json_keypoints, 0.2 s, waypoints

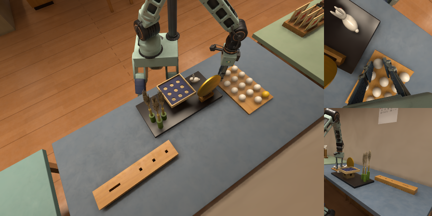R 200 405 50, 0 0 -100, -98 18 0, 35. Base. Camera 792 139 772, -47 -8 -88, -2 100 -8
{"arm": {"points": [200.1, 405.0, 170.0, 226.5, 400.0, 49.9, 172.8, 410.1, 50.1]}, "base": [0.0, 0.0, 0.000]}

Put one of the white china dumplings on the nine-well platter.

{"arm": {"points": [207.9, 390.9, 197.0, 232.1, 386.4, 76.9, 183.0, 395.6, 77.1]}, "base": [-0.1, 0.2, 0.000]}
